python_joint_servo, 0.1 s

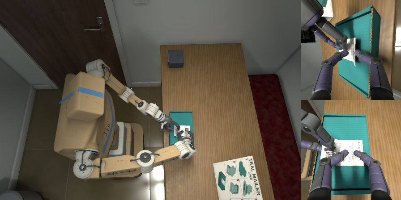R joints 88 -2 -110 26 -44 46 142, 560 -22 91, 5 65 -75, 100 -6 2, 12, tips 0 -14 146, 0 14 147. L joints 29 -8 -41 99 11 -82 26, 502 -8 106, 64 -30 -71, -74 1 -67, 14, tips 0 17 147, 0 -13 146. Torso joints 455. Base. Camera 374 -397 1501, -2 39 -92, 100 0 -3
right.servo_j([1.539, -0.033, -1.918, 0.452, -0.777, 0.811, 2.471])
right.gripper.move(0.012)
right.move_thumb(0.000, -0.014, 0.146)
right.move_index(0.000, 0.014, 0.147)
left.servo_j([0.506, -0.132, -0.707, 1.736, 0.191, -1.425, 0.447])
left.gripper.move(0.014)
left.move_thumb(0.000, 0.017, 0.147)
left.move_index(0.000, -0.013, 0.146)
torso.move(0.455)
base.move(0.000, 0.000, 0.000)

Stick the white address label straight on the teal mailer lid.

right.servo_j([1.526, -0.036, -1.917, 0.452, -0.773, 0.789, 2.465])
right.gripper.move(0.016)
right.move_thumb(0.000, -0.018, 0.148)
right.move_index(0.000, 0.015, 0.147)
left.servo_j([0.503, -0.121, -0.725, 1.761, 0.199, -1.442, 0.457])
left.gripper.move(0.018)
left.move_thumb(0.000, 0.019, 0.145)
left.move_index(0.000, -0.015, 0.146)
